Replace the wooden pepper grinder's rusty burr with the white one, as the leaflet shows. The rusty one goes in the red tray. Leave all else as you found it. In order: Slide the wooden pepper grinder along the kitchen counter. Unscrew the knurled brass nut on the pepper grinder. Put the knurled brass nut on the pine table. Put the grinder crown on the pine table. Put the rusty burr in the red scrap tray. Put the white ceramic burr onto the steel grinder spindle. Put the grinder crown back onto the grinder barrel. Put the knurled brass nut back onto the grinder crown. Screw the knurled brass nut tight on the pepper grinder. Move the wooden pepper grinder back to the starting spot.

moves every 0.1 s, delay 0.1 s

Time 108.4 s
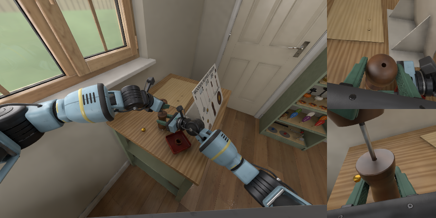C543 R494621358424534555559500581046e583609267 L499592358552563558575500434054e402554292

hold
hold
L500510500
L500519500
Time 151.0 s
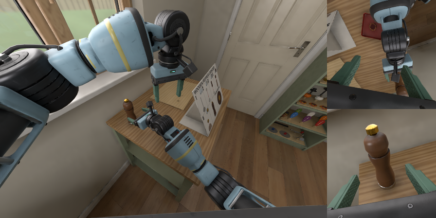C543 R461610357430534563566499575090e548611268 L503563333500600500408500462080e437526298

R508492492
R502497498
hold
hold
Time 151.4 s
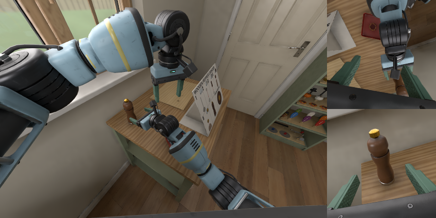C543 R464607354430534563566499575090e552613265 L503563333500600500408500462080e437526298

hold
hold
hold
hold
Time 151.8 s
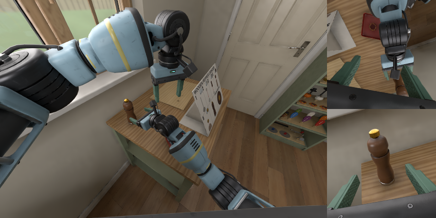C543 R464607354430534563566499575090e552613265 L503563333500600500408500462080e437526298

hold
hold
hold
hold
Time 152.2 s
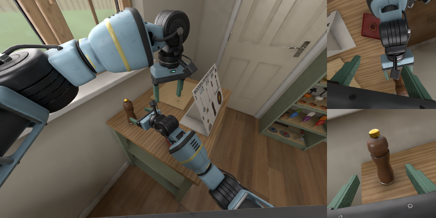C543 R464607354430534563566499575090e552613265 L503563333500600500408500462080e437526298

done
